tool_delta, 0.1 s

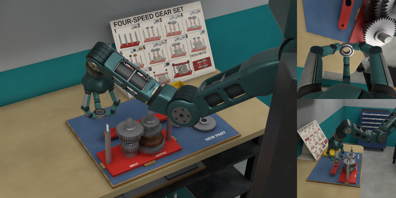R -134 827 1103, 1 100 -1, 31 -1 -95, 35, tips 0 -26 152, 22 13 151, -22 13 151. Base. Camera 989, 1 58 82, 100 -2 0

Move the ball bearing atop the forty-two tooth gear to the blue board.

R483485547501499499485t500514494i483490492m517490492 B500500500
